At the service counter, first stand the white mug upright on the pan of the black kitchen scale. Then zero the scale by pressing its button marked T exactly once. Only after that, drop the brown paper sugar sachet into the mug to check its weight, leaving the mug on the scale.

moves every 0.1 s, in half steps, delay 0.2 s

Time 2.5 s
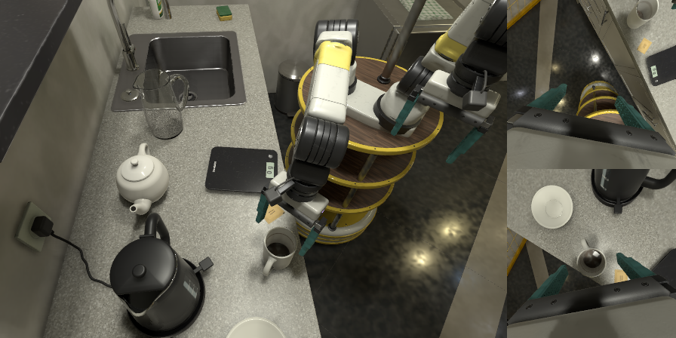C554 R520658317485597482422500563110e552595415 L594617354500600500422500562110e645547426

R501500502
R501498502
hold
hold
hold
R499496507
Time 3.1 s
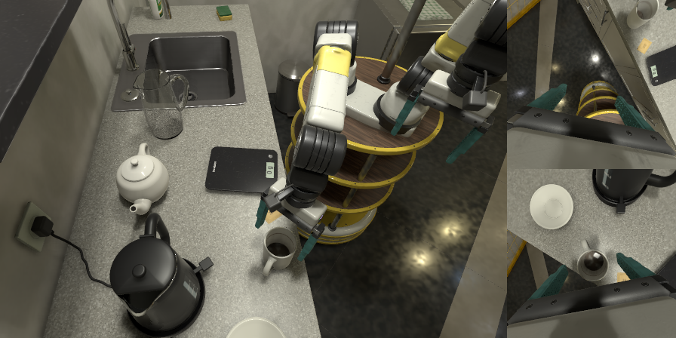C554 R520660317485597481422500563110e552595415 L594617354500600500422500562110e645547426

R500496509
hold
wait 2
R502514504
R502532504
R500550504
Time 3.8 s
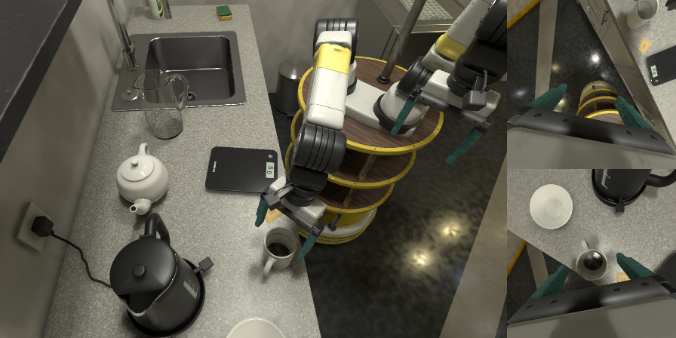C554 R520660317485597481422500563110e552594416 L594617354500600500422500562110e645547426

R500558504
R502552504
R502538504
R500520504
hold
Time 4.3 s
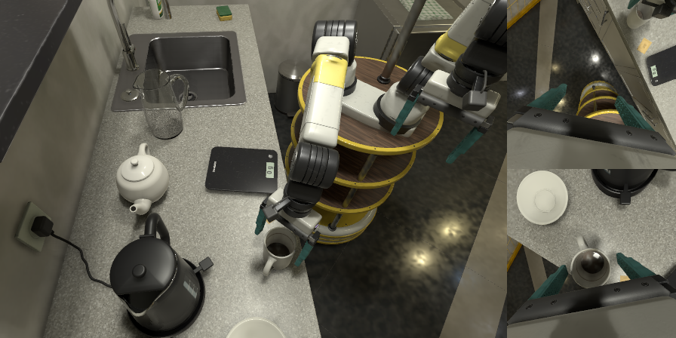C554 R520673317485597482422500563110e551595415 L594617354500600500422500562110e645547426

hold
R502498504500498500460
R502498504500498500460
R499498503500500500460
hold
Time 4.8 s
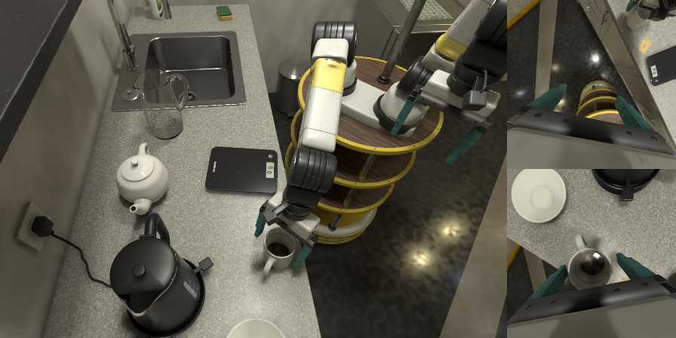C554 R520675318485597481422500562110e551595415 L594617354500600500422500562110e645547426

R502500504498500501460
R502498504498500501460
R502498504500500500490
R499498503500500500490
R499498503500500500490
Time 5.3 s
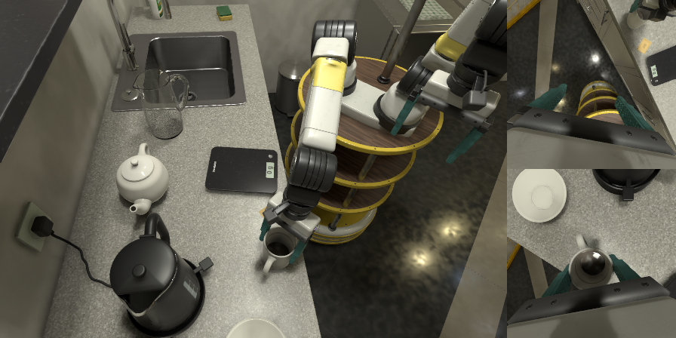C554 R520675318485597481422500563079e551595415 L594617354500600500422500562110e645547426

hold
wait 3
R502482504
R500462504
R494438516
R487430534
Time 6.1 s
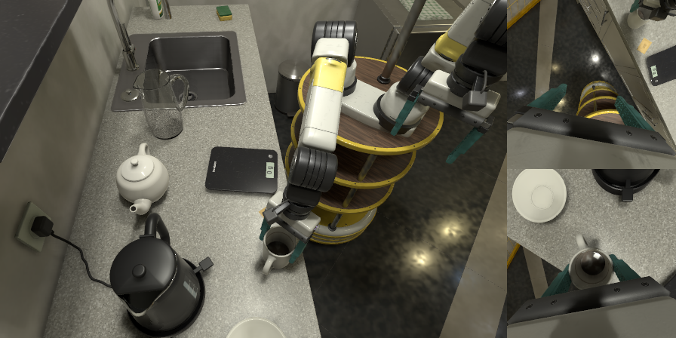C554 R520672318485597482422500563079e551595416 L594617354500600500422500562110e645547426

R474450564
R462478592
R456494606
R458496605
R459498604
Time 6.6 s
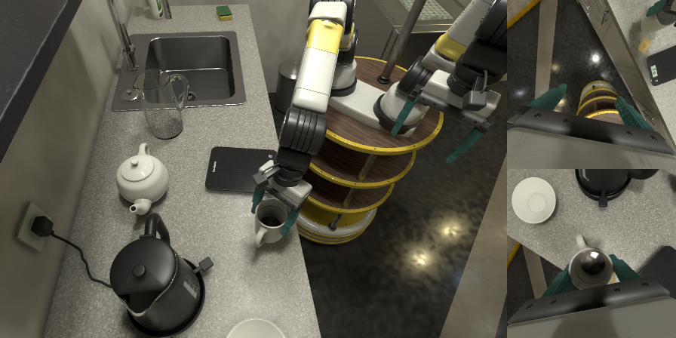C554 R512662336485597481422500562079e548577431 L594617354500600500422500562110e645547426

R457498603
R457496603
R459496602
R459498604
R459500602
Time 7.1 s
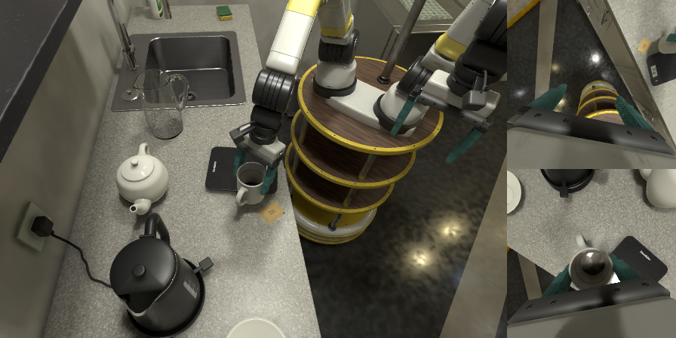C554 R500663363485597481422500563079e544564452 L594617354500600500422500562110e645547426

R462506592
R470516575
R482526548
R491528524
R499518507
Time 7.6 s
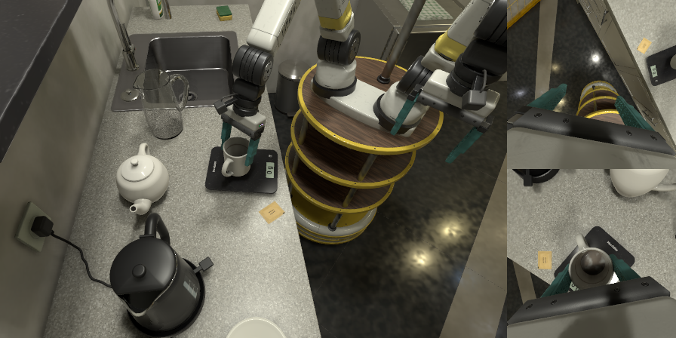C554 R491667384485597481422500562079e541559464 L594617354500600500422500562110e645547426

R502504504
hold
R501496502
hold
hold
R502496499
